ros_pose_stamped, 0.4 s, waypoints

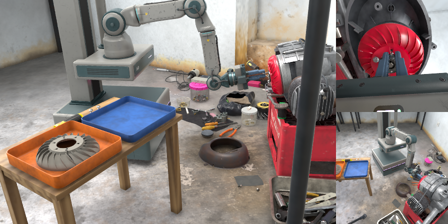R 744 22 407, 98 12 17, -17 -2 98, 12. Base. Camera 746 -1589 952, -25 87 -42, 97 25 -6
pose: {position: {x: 0.7436, y: 0.0220, z: 0.4069}, orientation: {x: 0.426, y: 0.481, z: 0.575, w: 0.506}}
gripper: {position: 0.0121}
base: {forward: 0.0000, left: 0.0000, turn_left: 0.000}

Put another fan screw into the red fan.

pose: {position: {x: 0.7486, y: 0.0223, z: 0.4082}, orientation: {x: 0.426, y: 0.481, z: 0.575, w: 0.506}}
gripper: {position: 0.0000}
